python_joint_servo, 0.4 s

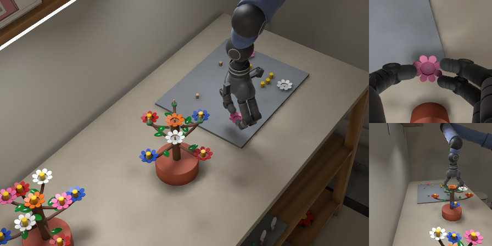R joints 116 31 -119 117 -66 14 32, 665 -119 83, -3 3 -100, -78 62 4, 33, tips 0 -33 160, 15 23 161, -15 22 161. Torso joints 551. Base. Camera 306 1153 1390, 27 -65 -71, -93 -36 -3
arm.servo_j([2.022, 0.550, -2.078, 2.046, -1.149, 0.249, 0.551])
arm.gripper.move(0.033)
arm.move_thumb(0.000, -0.033, 0.160)
arm.move_index(0.015, 0.023, 0.161)
arm.move_middle(-0.015, 0.022, 0.161)
torso.move(0.551)
base.move(0.000, 0.000, 0.000)

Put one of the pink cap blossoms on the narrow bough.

arm.servo_j([2.106, 0.483, -2.029, 1.952, -1.202, 0.391, 0.571])
arm.gripper.move(0.018)
arm.move_thumb(0.000, -0.028, 0.158)
arm.move_index(0.015, 0.019, 0.160)
arm.move_middle(-0.015, 0.018, 0.160)
